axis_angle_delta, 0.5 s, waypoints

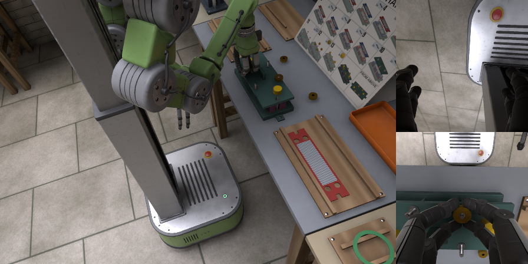R 317 -16 882, 0 0 -100, -4 100 0, 5, tips 18 -11 147, 18 10 147, -18 8 147, -18 -8 147. L 66 215 525, -24 12 -96, -2 -99 -12, 126, tips 18 74 147, 18 -74 147, -18 -74 147, -18 74 147. Base. Camera 22 -769 1601, 7 62 -78, 94 -30 -15

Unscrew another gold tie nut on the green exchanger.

right position: 0.1 -0.1 0.0; rotation: 0.00 0.00 1.00 56.4; gripper: 0.0; thumb: 0.0 3.2 -2.0; index: 0.0 -4.4 -3.4; middle: 0.0 -4.4 -3.5; ring: 0.0 4.4 -3.6
left position: 0.0 0.0 0.0; rotation: 0.27 0.96 0.09 0.1
base: 0.0 0.0 0.0
